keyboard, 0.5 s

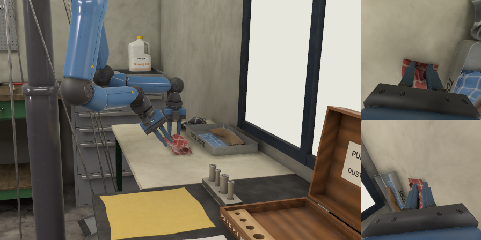R -45 429 1478, 56 82 8, -81 57 -14, 14. L -24 469 1737, -3 100 -1, 99 3 17, 31. Base. Camera 1289, 0 23 97, 100 -1 0

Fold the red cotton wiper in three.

L> a6 z5
